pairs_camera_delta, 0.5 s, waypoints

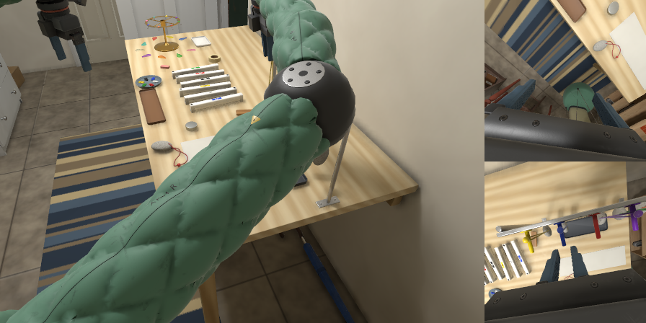R 76 -299 887, 13 71 69, 33 63 -71, 22. L -458 -274 865, -1 75 66, 81 40 -44, 110. Camera 688, 0 -75 -66

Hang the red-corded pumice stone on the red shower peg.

R: position x=-118 y=+83 z=+13 rotation rx=-0.8 ry=-1.3 rz=+1.5 | L: position x=+0 y=+0 z=+0 rotation rx=+0.0 ry=+0.1 rz=-0.1
